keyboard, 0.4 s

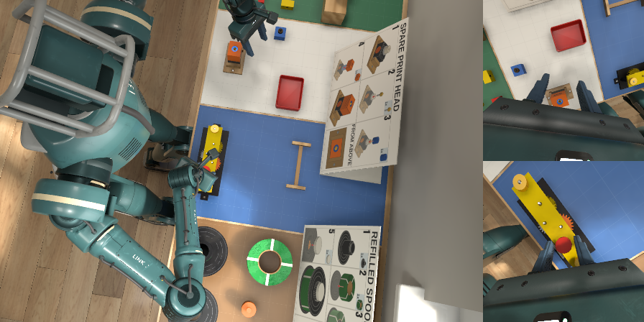R -100 1302 261, 20 94 29, 83 0 -56, 40. L 52 1192 615, 28 94 -21, -62 1 -78, 54. Base. Camera 1368, 1 98 22, 100 -1 0

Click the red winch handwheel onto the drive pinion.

R> d2 r26 s5
